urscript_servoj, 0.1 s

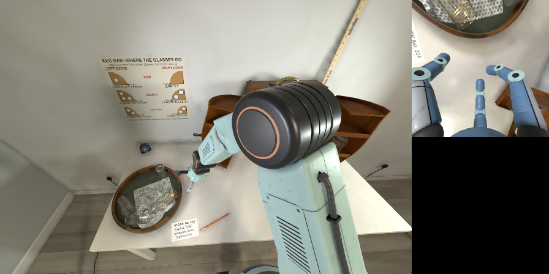R joints -27 28 119 13 9 36, 431 249 142, 25 21 -94, 91 -39 15, 56, tips 0 -68 147, 18 10 146, -17 9 147. Torso joints 306. Base. Head -3 43. Camera 53 206 784, 73 -4 -68, -5 -100 0
servoj([-0.4739, 0.4896, 2.0809, 0.2241, 0.1647, 0.6364])
rq_move(154)
set_thumb([0.000, -0.068, 0.147])
set_index([0.018, 0.010, 0.146])
set_middle([-0.017, 0.009, 0.147])
set_torso([0.306])
set_base([0.000, 0.000, 0.0000])
set_head([-0.0497, 0.7488])

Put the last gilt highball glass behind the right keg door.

servoj([-0.5586, 0.5462, 1.9723, 0.2467, 0.2726, 0.7750])
rq_move(153)
set_thumb([0.000, -0.069, 0.146])
set_middle([-0.016, 0.009, 0.147])
set_base([0.000, 0.000, -0.0002])
